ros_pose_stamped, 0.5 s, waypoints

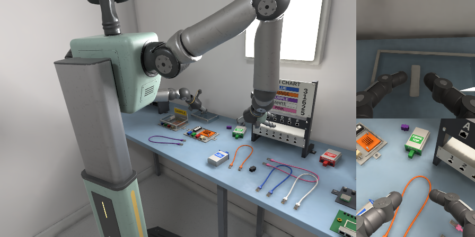R 343 -441 180, 62 35 -70, 50 -87 0, 33, tips 0 -26 145, 23 103 129, 0 25 147, -23 101 131. L 699 -41 50, 68 -18 -71, -33 -94 -7, 20, tips 0 20 145, 23 -102 129, 0 -18 147, -23 -102 129. Base. Camera -632 -690 660, 77 49 -40, 50 -86 -9
right_pose: {position: {x: 0.3435, y: -0.4409, z: 0.1801}, orientation: {x: -0.892, y: -0.238, z: -0.372, w: 0.098}}
right_gripper: {position: 0.0332}
right_thumb: {thumb_x: 0.0000, thumb_y: -0.0262, thumb_z: 0.1446}
right_index: {index_x: 0.0230, index_y: 0.1026, index_z: 0.1292}
right_middle: {middle_x: 0.0000, middle_y: 0.0247, middle_z: 0.1468}
right_ring: {ring_x: -0.0230, ring_y: 0.1008, ring_z: 0.1309}
left_pose: {position: {x: 0.6987, y: -0.0412, z: 0.0496}, orientation: {x: 0.909, y: -0.167, z: 0.380, w: 0.030}}
left_gripper: {position: 0.0197}
left_thumb: {thumb_x: 0.0000, thumb_y: 0.0195, thumb_z: 0.1450}
left_index: {index_x: 0.0230, index_y: -0.1023, index_z: 0.1292}
left_middle: {middle_x: 0.0000, middle_y: -0.0179, middle_z: 0.1466}
left_ring: {ring_x: -0.0230, ring_y: -0.1025, ring_z: 0.1290}
base: {forward: 0.0000, left: 0.0000, turn_left: 0.000}

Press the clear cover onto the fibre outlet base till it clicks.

right_pose: {position: {x: 0.3434, y: -0.4409, z: 0.1802}, orientation: {x: -0.892, y: -0.238, z: -0.372, w: 0.098}}
right_gripper: {position: 0.0329}
right_thumb: {thumb_x: 0.0000, thumb_y: -0.0258, thumb_z: 0.1445}
right_index: {index_x: 0.0230, index_y: 0.1020, index_z: 0.1295}
right_middle: {middle_x: 0.0000, middle_y: 0.0246, middle_z: 0.1467}
right_ring: {ring_x: -0.0230, ring_y: 0.1031, ring_z: 0.1286}
left_pose: {position: {x: 0.6986, y: -0.0418, z: 0.0480}, orientation: {x: 0.909, y: -0.167, z: 0.380, w: 0.030}}
left_gripper: {position: 0.0090}
left_thumb: {thumb_x: 0.0000, thumb_y: 0.0144, thumb_z: 0.1450}
left_index: {index_x: 0.0230, index_y: -0.1024, index_z: 0.1292}
left_middle: {middle_x: 0.0000, middle_y: -0.0129, middle_z: 0.1466}
left_ring: {ring_x: -0.0230, ring_y: -0.1031, ring_z: 0.1284}
